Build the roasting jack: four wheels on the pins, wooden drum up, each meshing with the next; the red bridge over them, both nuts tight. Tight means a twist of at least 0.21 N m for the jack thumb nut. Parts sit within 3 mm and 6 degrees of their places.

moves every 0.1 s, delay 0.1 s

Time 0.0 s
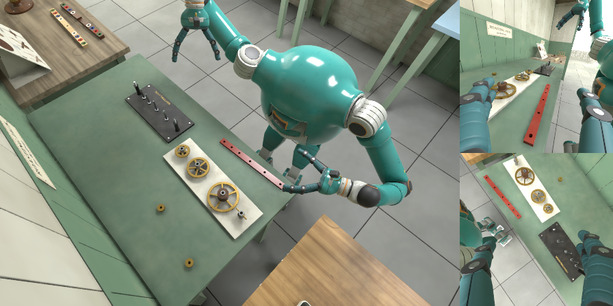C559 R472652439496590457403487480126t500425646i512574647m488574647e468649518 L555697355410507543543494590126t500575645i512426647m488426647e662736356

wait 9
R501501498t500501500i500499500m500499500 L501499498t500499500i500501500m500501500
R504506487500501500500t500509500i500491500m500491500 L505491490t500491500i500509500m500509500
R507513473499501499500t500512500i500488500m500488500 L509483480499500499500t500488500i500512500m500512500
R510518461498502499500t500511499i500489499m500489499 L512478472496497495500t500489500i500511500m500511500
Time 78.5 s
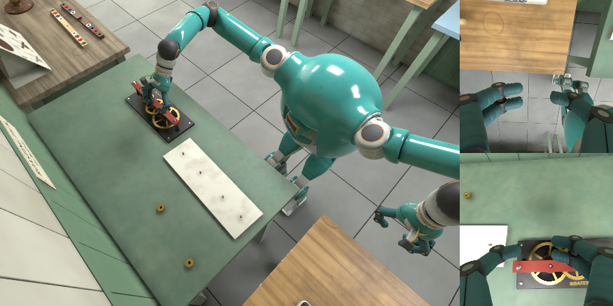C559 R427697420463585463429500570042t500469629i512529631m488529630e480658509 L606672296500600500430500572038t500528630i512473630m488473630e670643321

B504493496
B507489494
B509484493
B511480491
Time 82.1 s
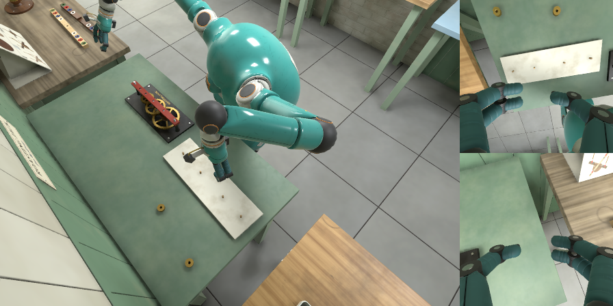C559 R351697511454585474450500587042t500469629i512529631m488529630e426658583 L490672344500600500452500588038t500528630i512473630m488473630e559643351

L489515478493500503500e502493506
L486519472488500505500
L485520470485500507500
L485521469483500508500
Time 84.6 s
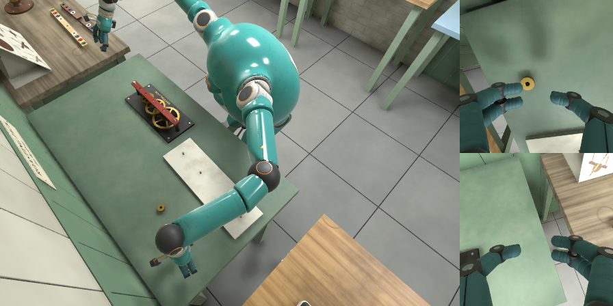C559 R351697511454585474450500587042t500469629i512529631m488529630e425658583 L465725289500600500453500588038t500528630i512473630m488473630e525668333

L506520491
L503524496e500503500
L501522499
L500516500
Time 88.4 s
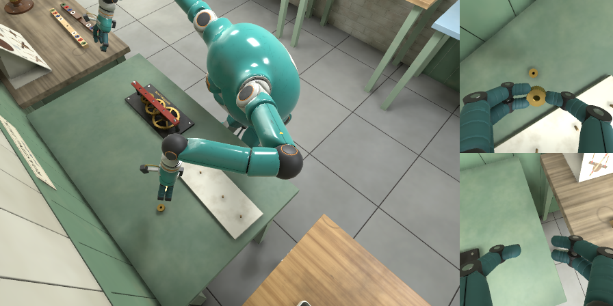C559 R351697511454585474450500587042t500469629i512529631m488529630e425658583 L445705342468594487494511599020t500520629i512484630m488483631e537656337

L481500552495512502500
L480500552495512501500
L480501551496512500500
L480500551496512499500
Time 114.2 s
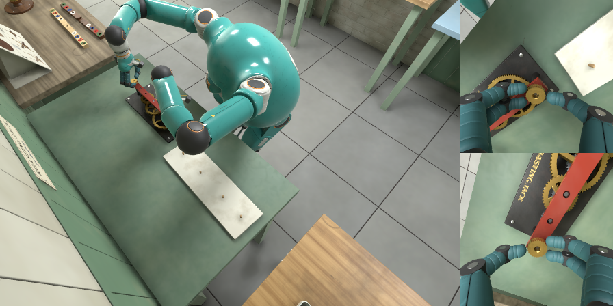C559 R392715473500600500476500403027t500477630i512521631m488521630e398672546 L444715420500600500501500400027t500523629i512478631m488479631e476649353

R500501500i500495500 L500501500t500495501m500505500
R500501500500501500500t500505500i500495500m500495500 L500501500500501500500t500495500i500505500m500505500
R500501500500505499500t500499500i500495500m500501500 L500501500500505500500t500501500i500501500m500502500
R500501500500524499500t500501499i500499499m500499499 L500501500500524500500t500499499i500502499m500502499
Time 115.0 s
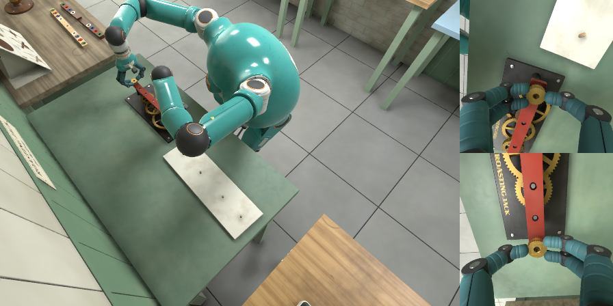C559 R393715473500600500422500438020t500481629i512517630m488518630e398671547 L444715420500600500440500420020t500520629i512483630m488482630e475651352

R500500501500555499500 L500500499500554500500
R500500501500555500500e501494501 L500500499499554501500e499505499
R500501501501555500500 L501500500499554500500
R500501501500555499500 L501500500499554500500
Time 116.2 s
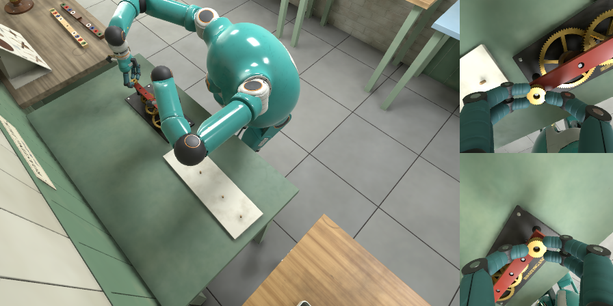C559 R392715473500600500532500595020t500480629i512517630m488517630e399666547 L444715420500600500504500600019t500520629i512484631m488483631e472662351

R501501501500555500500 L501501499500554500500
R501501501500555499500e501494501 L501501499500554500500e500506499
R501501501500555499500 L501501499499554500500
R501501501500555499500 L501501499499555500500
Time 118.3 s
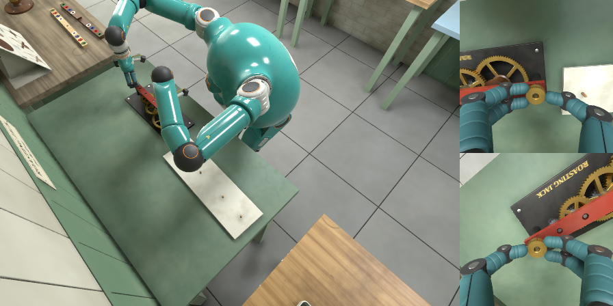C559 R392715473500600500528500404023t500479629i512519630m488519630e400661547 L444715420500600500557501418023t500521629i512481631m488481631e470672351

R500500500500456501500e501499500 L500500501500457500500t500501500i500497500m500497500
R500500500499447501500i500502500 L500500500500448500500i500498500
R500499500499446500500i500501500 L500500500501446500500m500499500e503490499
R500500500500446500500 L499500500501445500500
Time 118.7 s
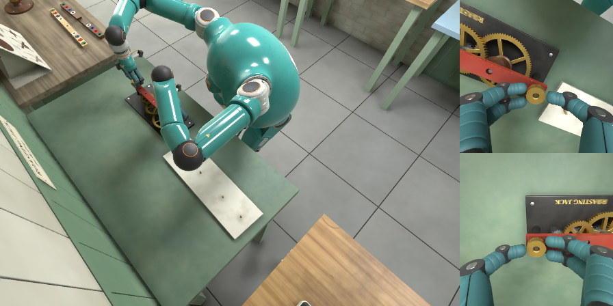C559 R392715473500600499586500448027t500477629i512521631m488521630e400662548 L444715420500600500597500477027t500523629i512478631m488478631e470669351

R500501500500445501500 L499500500501445500500
R500501500500445501500 L500500500501446500500
R500500500500445500500 L500500500500446500500e501491501
R500500500500446500500 L500500500500446500500
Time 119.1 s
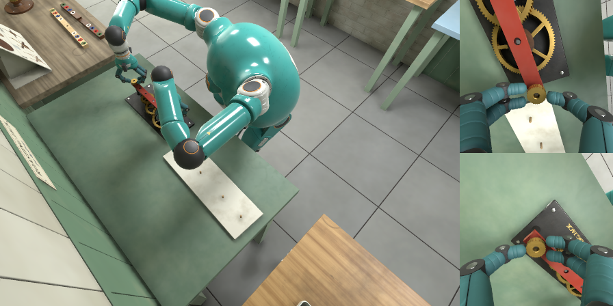C559 R392715473500600500598500518028t500477629i512521631m488521630e399663548 L444715420500600500589500546028t500523629i512478631m488478631e471667351

R500500500500446501500 L500500500501446500500
R500500500500445501500e500501499 L501500500501446500500e503491499
R500500500500445500500 L500500500501446500500
R500500500500445500500 L500500500500446500500
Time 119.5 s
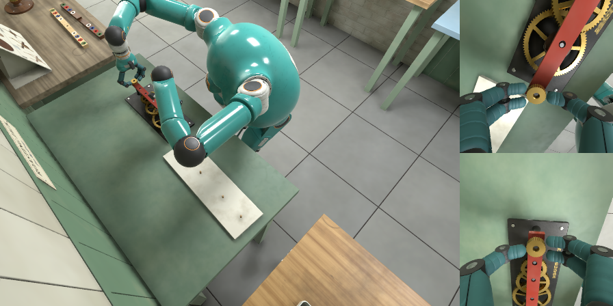C559 R392715473500600500554500584028t500477629i512521631m488521630e399665547 L444715420500600500527500596028t500523629i512478631m488478631e472663351

R500501500500446500500 L500500500500446500500e502490500
R500500500499446501500 L500500500501446500500
R500500500499445501500 L500499500501445500500
R500500500500445500500e500500500 L500500500501445500500
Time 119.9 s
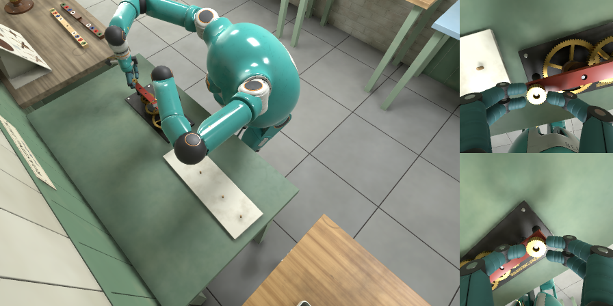C559 R392715473500600499466501594028t500477629i512521631m488521630e399668547 L444715420500600500440500580028t500523629i512478631m488478631e473659351

R500500500500445500500 L500500500500446500500
R500500500500446501500 L500500500500446500500
R500501500500446501500 L500500500501446500500e502492502
R500500500500445500500 L500500500501446500500
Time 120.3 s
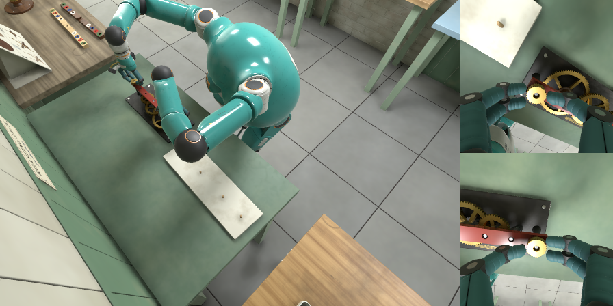C559 R392715473500600500413500548028t500477629i512521631m488521630e398668547 L444715420500600500402500522028t500523629i512478631m488478631e473657352

R500499500500445500500 L500500500501446500500
R500499500500445500500e500501500 L499500500501446500500e502490503
R500501500500445500500 L500500500500446500500
R500501500500446500500 L500499500500445500500
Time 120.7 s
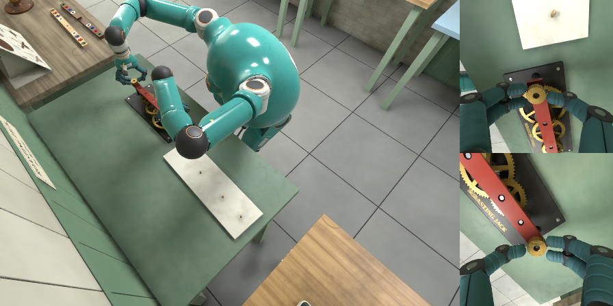C559 R392715473500600500409500459028t500477629i512521631m488521630e398670546 L444715420499600500423499436028t500523629i512478631m488478631e475652352

R500500500500446500500 L500500500501445499500
R500499500499445501500 L500500500501446500500e503491501
R500500500499449501500 L500500500501450500500
R500500500500468500500 L500500500500469500500
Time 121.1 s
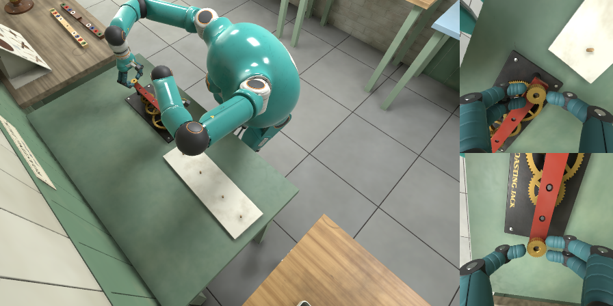C559 R392715473500600499458499409028t500477629i512521631m488521630e398672546 L444715420500600500483500401028t500523629i512478631m488478631e475650353

L500500500500488500500
R500500500
L500500500
Rt500505500i500496500m500496500 Lt500495500i500505499m500505499
R500501500i500495500 L500501500500501500500i500506499
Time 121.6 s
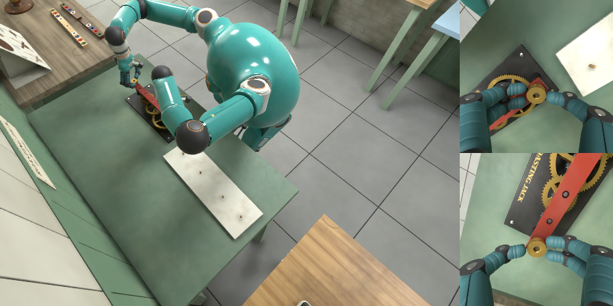C559 R393715473500600500475500403027t500477629i512521631m488521630e398672546 L444715420500600500503500400027t500523629i512478631m488478631e475648353

Rt500505500i500495500m500495500 Lt500498501m500505500
R500501500500501500500t500499500i500495500m500500501 L500501500500501500500t500502500i500505500m500505500
R500501500500505500500t500499500i500499500m500499500 L500501500500505500500t500500499i500501500m500501500
R500501500500524500500t500502499i500498499m500497499e500497500 L500501500500524500500t500497498i500502499m500501499
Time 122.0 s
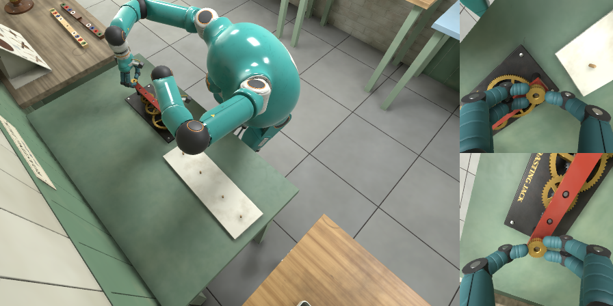C559 R393715473500600500474500403021t500480630i512517631m488518631e398672546 L444715420500600500502500400021t500521630i512483631m488483631e476648353

R499501500500544500500t500505498i500497498m500495498 L500501500500544500500t500494497i500503498m500503498e499505499
R499500500500553500500t500506497i500496498m500495497 L500500500499552500500t500494497i500504497
R499500501500554499500t500507497i500495498m500494498 L499500500499554500500t500493498i500505498m500505498
R500501501500555499500 L500501500499554500500i500506498
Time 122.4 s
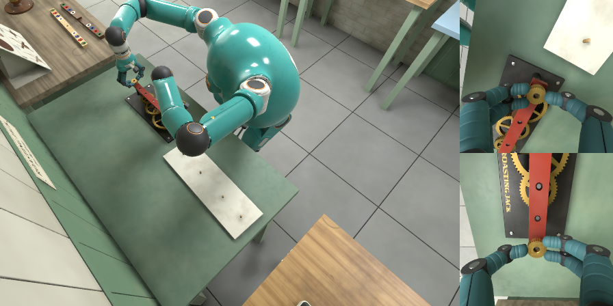C559 R393715473500600500428500431021t500480629i512517631m488518631e398671547 L444716420500600500450500413020t500520629i512483630m488483630e475650353

R500501501501555500500m500494498 L500500500500554500500
R500501501501555500500e501495501 L500501500499555500500e498507500
R500501501500555499500 L500501500499555500500m500506497
R500501501500555499500 L500501500499555500500
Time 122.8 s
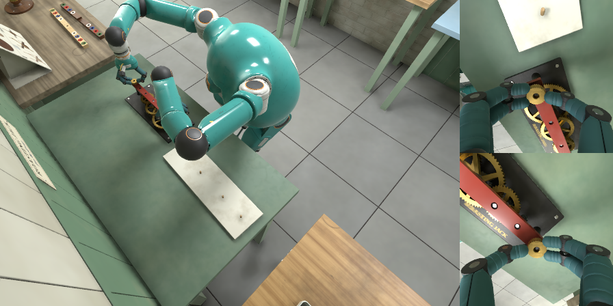C559 R392715473499600500400499505020t500480629i512517631m488518631e398669546 L444716420500600500403500477020t500520629i512483631m488483631e474654352

R500501501500555499500 L500501500500554500500e498508500
R501501501500555499500 L500501500500554500500
R501501501500554499500e501495501 L500501500499554500500
R501501501500554499500 L500501500499555500500e498505500
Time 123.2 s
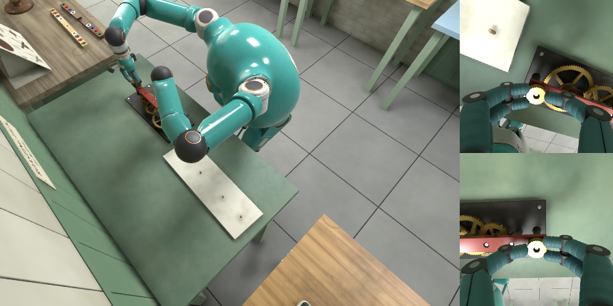C559 R392715473500600500436500577020t500480629i512517631m488518631e398668547 L444716420500600500417500555020t500520629i512483631m488483631e473658351

R501501501500555500500 L500501500500555500500
R501501501500555500500 L500501500500554500500
R501501501500555499500 L500501500500554500500
R501501500500555499500 L500501500500555500500
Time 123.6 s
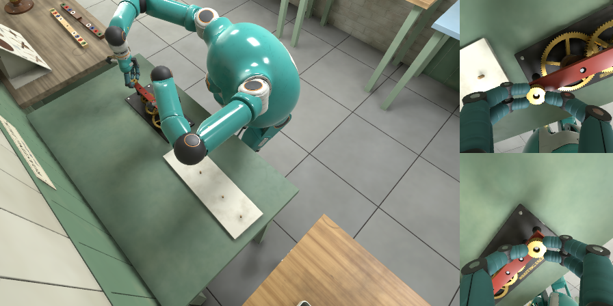C559 R392715473499600499512501599020t500480629i512517631m488517631e399666547 L444716420500600500483500599020t500520629i512483631m488483631e472661351

R502501500500554499500 L500501500500554500500e499507499
R502501500500554499500 L500501500500554501500
R501501500500555499500e501494500 L500501500499555501500
R501501500500555499500 L500501500499555500500
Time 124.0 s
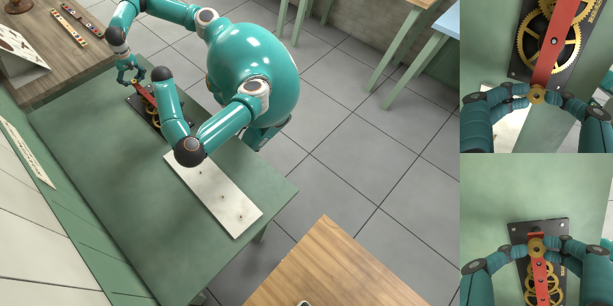C559 R392715473500600499581500559020t500480629i512516631m488517631e399665547 L444716420500600500560500580020t500520629i512483631m488483630e472665351

R501501499500554500500 L500501500500554500500
R501501499501554500500 L500501500500554500500e499506500
R501501499500555500500 L500501500499554500500
R500501499500555499500e501495500 L500501500499555500500
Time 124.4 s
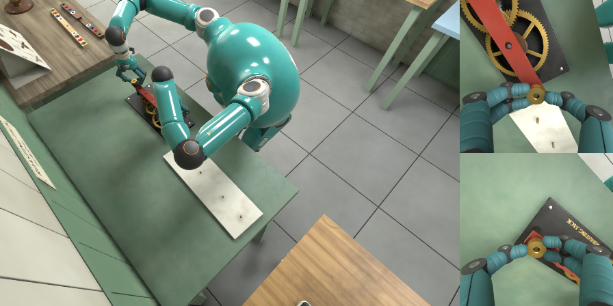C559 R392716473500600500598500481020t500480629i512516630m488517631e399663547 L444716420500600500599500511020t500520629i512483631m488483630e471668351

R500501499500555499500 L500501500500555500500
R500500499500555500500 L500501500500554500500
R500501500500551500500 L500501500499550500500
R500501500500532500500 L500501500499532500500
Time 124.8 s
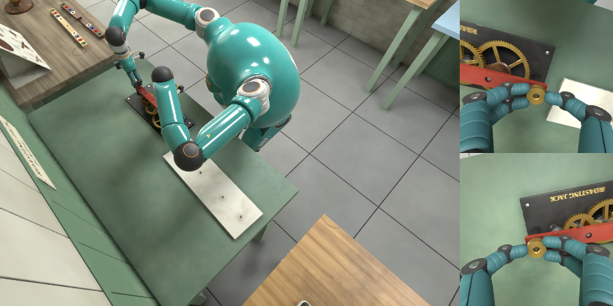C559 R392716473500600500553500415020t500480629i512516631m488517631e400662548 L444716420500600500576501435020t500520629i512483631m488483631e470671351

hold
L500501500500502499500
hold
Rt500505498m500495497
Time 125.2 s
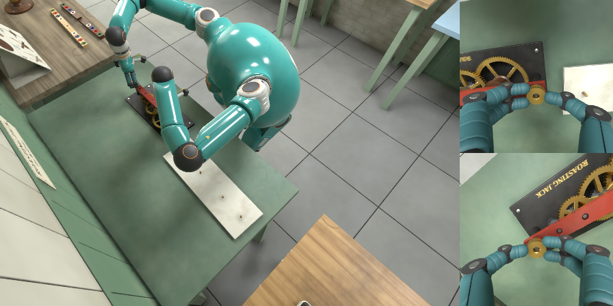C559 R393716473500600499527500404020t500480629i512516631m488517631e400661548 L444716420500600500554500416020t500520629i512483631m488483631e469673352

Rt500504499i500497499m500496498 Lt500496499i500505498m500505498
Rt500501499i500499499m500498499 L500501500500499500500t500499499i500502499m500502499
Rt500499500i500501500m500501500 L500501500500498500500t500501500i500499500m500499500
R500500499500499500500t500498500i500502500m500502500 L500500500t500502500i500498500m500498500
R500499499500495500500t500497500i500503500m500503500 L500500500500495500500t500503500i500497500m500496500
R499499500500476500500i500503500 L499500500500476500500i500497500m500497500e501493500
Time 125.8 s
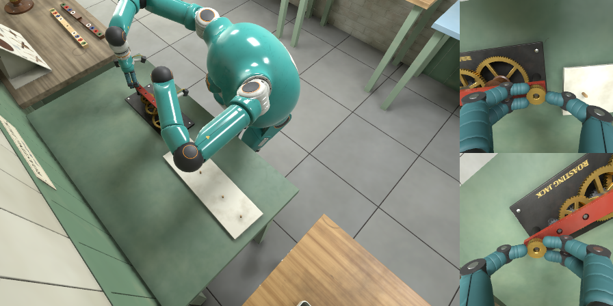C559 R393716473500600500528500404024t500478629i512518631m488519631e400661548 L444716420500600500556500417023t500522629i512482631m488482631e470673352

R499500500500456500500 L500499500500457500500
R500500500500447500500t500501500i500502500m500501500e499502500 L500499500500448500500t500499500i500498500m500499500
R500500500500446501500 L500500500500446500500
R500500500500446501500 L499500500501445500500
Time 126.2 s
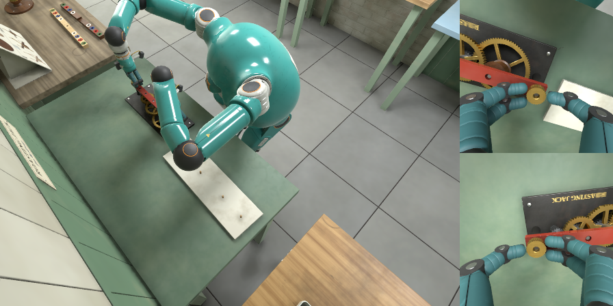C559 R392715473500600500574500432027t500476629i512520631m488521631e399662547 L444716420500600500590500457027t500523629i512479631m488479631e470670351

R500501500500445500500 L500501500501445500500e503490499
R500500500500445500500e499502499 L500500500500446500500
R500499500500445500500 L500499500500446500500
R500499500500445501500 L500499500501446500500
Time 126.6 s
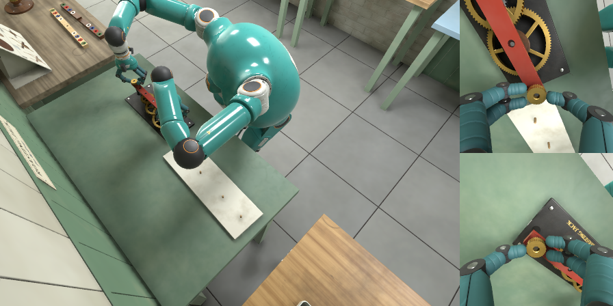C559 R392716473500600500598500518027t500477629i512521631m488521631e399664547 L444716420500600500589500546027t500523629i512479631m488479631e471665351

R500500500500446501500 L500500500501446500500
R500501500500446500500 L500500500500446500500e502491500
R500501500500445500500 L500500500500445500500
R500500500499445500500e500501500 L500500500500445500500
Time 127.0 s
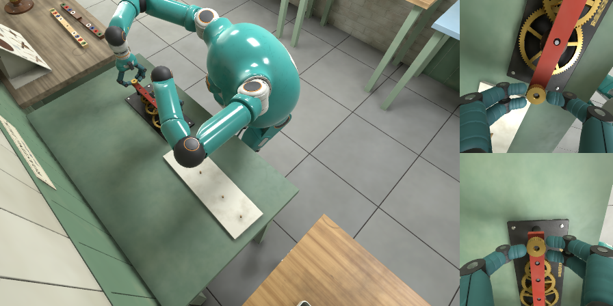C559 R392715473500600500554500584027t500477629i512521631m488521631e399666547 L444716420500600500528500596027t500522629i512479631m488479631e472662351

R501500500500445500500 L500500500501446500500
R500500500500445501500 L500500500501446500500e503491500
R500500500500445500500 L500500500500446500500
R500500500500446500500 L500500500500446500500
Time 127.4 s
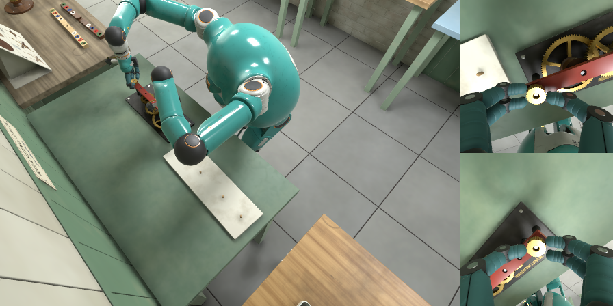C559 R392715473500600500485500599027t500477629i512521631m488521631e399667547 L444716420500600500458500591027t500522629i512479631m488479631e473660351

R500500500499446500500 L500501500501446500500
R500500500499445500500 L500500500501446500500e503490501
R500500500500445501500 L500499500500446500500
R500500500500445501500e500500501 L500500500500445500500
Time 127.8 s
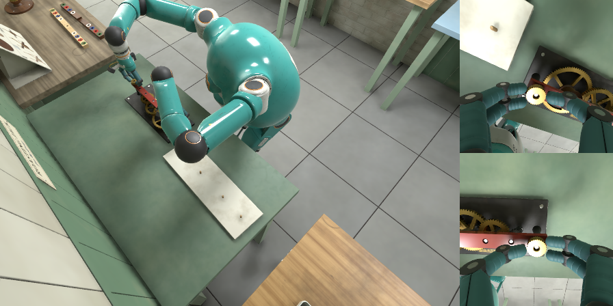C559 R392715473500600500418501557027t500477629i512521631m488521631e398669547 L444716420500600500405500532027t500522629i512479631m488479631e473657351

R500501500500445500500 L500501500501445500500
R500500500500446500500 L500500499501446500500
R500500500500446500500 L500499499500446500500e502491502
R500500500500445500500 L500500500500446500500
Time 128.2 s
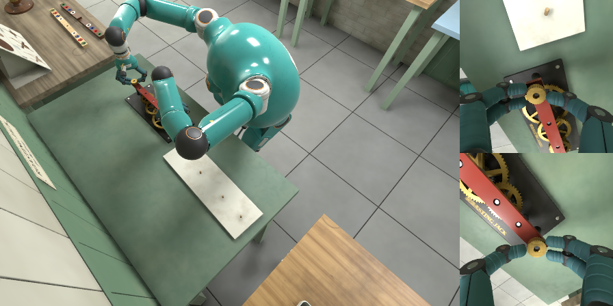C559 R392715473500600500405500469027t500477629i512521631m488521631e398670546 L444716420500600500417500444027t500522629i512479631m488479631e474653352

R500500500499445500500 L500500501501446500500e502490503
R500500500499445501500 L500500500501446500500
R500500500500449501500 L500500500501449500500
R500501500500468500500 L500500500501468500500
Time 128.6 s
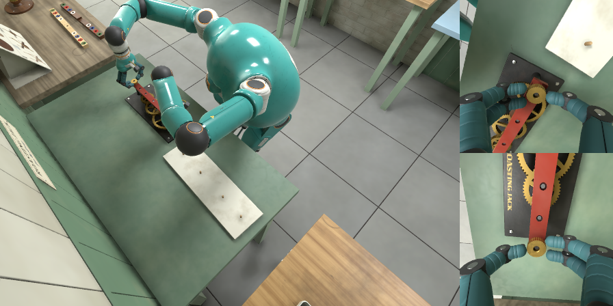C559 R392715473500600499449499414027t500477629i512521631m488521631e398672547 L444716420500600500474500404027t500522629i512479631m488479631e475649353

R500500500500489500500 L500500500500489500500
L500500500
L500500500500500500500
Rt500505500i500496500m500495500 Lt500496501i500505500m500504500
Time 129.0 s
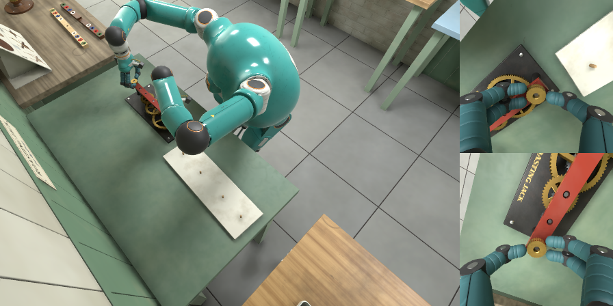C559 R393715473500600500476500403027t500477629i512521631m488521631e398673546 L444716420500600500502500400027t500522629i512479631m488479631e475649353

Ri500495500 Lt500495501m500505500
R500501500500501500500t500502500i500495500m500495500 L500501500500501500500t500500501i500505500m500505500
Rt500499500i500495500m500500499 L500501501500502500500t500501499i500501499m500505500
R499501500500505500500t500500499i500499499m500498498 L499501501500505500500t500499498i500502498m500501499
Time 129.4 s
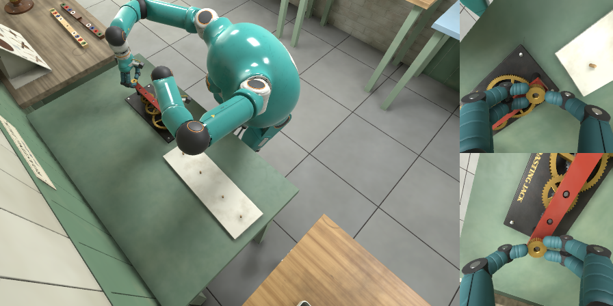C559 R393715473500600499475499403021t500479630i512517631m488518631e398673546 L444716420500600500501500400021t500521630i512482631m488483631e476649353

R499501500500524500500t500504498i500498498m500496498e501495502 L500501500500523500500t500495497i500503498m500502498
R500501500500544500500t500507497i500497498m500494498 L500501499500543500500t500494498
R500500500500553499500 L500500500499553500500i500503499e498506499
R500501500500554499500i500495498 L500500500499554500500i500504499m500504499
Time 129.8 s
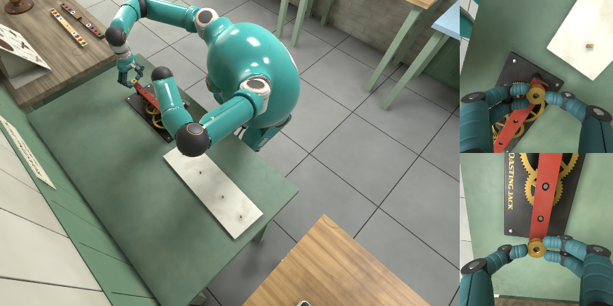C559 R393716473499600499436499424021t500480629i512517630m488518630e398671547 L444716420500600501459500409021t500520629i512482630m488483630e475651352

R500501501500554499500 L500501500499554500500t500495498i500505498m500504498
R500501501501555500500 L500501500499554500500t500494498i500506498m500505498e498506499
R500501501501555499500 L500501500499554500500
R500501501500555499500e501494501 L500501500499554500500
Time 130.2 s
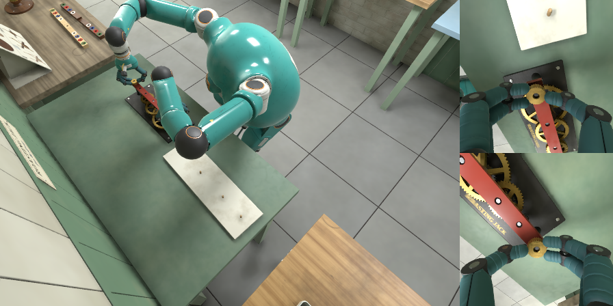C559 R392716473500600500400500505020t500480629i512517630m488518631e398670546 L444716420500600500403500477020t500520629i512483631m488483630e474654352

R500501501500555500500 L500501500500555500500t500494497
R500501501500555500500 L500501500500555500500
R500501501500555499500 L500501500499554500500e498505500
R501501501500555499500 L500501500499554500500
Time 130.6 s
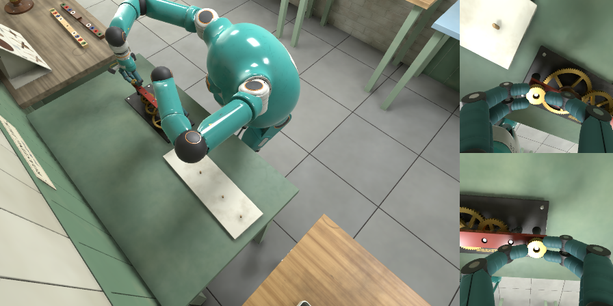C559 R392716473499600500428500570020t500480629i512517630m488518631e398669547 L444716420500600500412500547020t500520629i512483631m488483630e473658351

R501501501500554499500 L500501500500554500500
R501501501500554499500 L500501500500554500500
R501501500500555499500e501494501 L500501500500555501500e499507500
R501501500501555499500 L500501500500555501500
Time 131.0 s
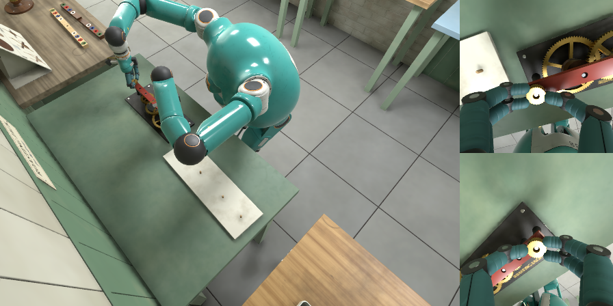C559 R392716473500600499512501599020t500480629i512517630m488517631e399667547 L444716420500600500483500599020t500520629i512483631m488483630e472661351

R501501500500555500500 L500501500500554500500
R501501500500555500500 L500501500499554500500
R501501500500554499500 L500501500499554500500e498506500
R501501500500554499500 L500501500500554500500
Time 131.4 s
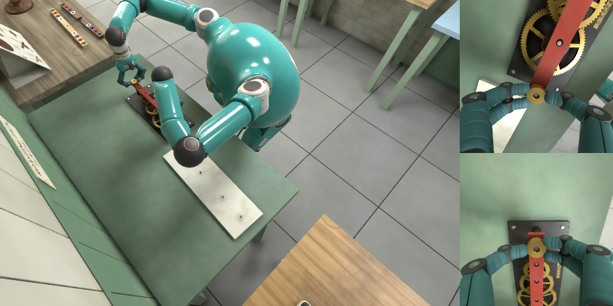C559 R392716473500600500581500559020t500480629i512517630m488517631e399666547 L444716420500600500560500580020t500520629i512483631m488483630e471664351

R501501500500555500500e501494500 L499501500500554500500
R501501500500555500500 L499501500500555500500
R501501500500554499500 L500501500500555500500
R500501499500554499500 L500501500499554500500e498506501
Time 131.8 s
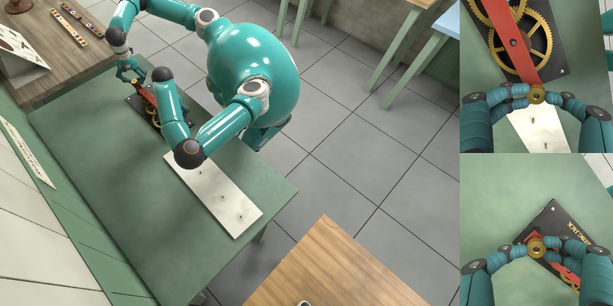C559 R392716473500600499600500491020t500480629i512516630m488517631e399664548 L444716420500600500598500521020t500520629i512483631m488483630e471667351

R500501499500555500500 L500501500499554500500
R500501500500555500500 L500501500500554500500
R500501500500555499500e501496500 L500501500500554499500
R500501499500551499500 L500501500499551500500
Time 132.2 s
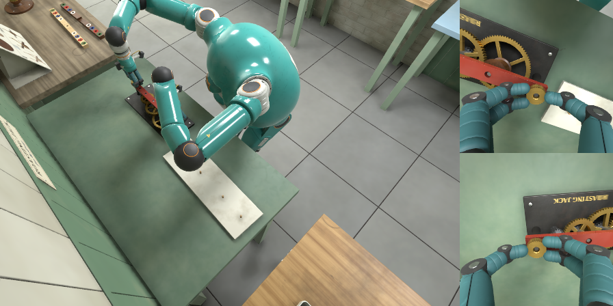C559 R392716473500600499553499415020t500480629i512516630m488517631e400662548 L444716420500600501577500436020t500520629i512483631m488483630e470671351

R500500500500532500500 L500501500499532500500
R500500500500512500500
Rt500505498m500496498 L500501500500502499500
Rt500504499i500497498m500497499
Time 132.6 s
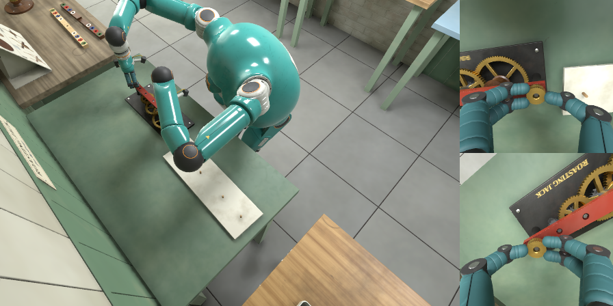C559 R392716473500600499526499404020t500480629i512517631m488517631e400662548 L444716420500600500555500416020t500520629i512483631m488483630e470673351

hold
Rt500503499i500498498m500498499 Lt500496499i500504498m500504498
R500501500500499500500t500501500i500499500m500499500 L500501500500499500500t500499499i500502499m500502499
Rt500499500i500501500m500501500 Lt500501500i500499500m500499500
R500500499500499500500t500498500i500502500m500502500 L500500500500498500500t500502500i500498500m500498500
